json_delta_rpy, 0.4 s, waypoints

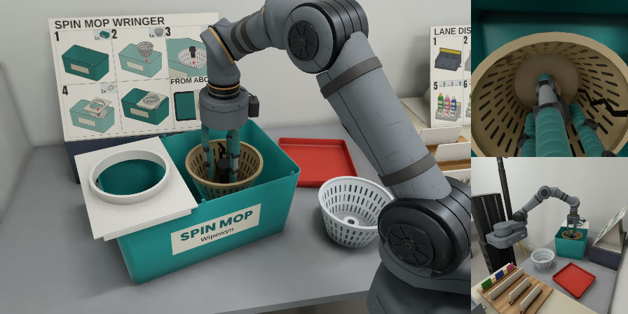R 488 370 147, 0 0 -100, -87 50 0, 48. Camera -190 466 691, 79 -14 -59, -16 -99 2

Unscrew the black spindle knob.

{"arm": {"position": {"x": 0.3, "y": -0.1, "z": -0.1}, "rotation": {"roll": -0.1, "pitch": -0.1, "yaw": -3.6}, "grip": 0.23}}
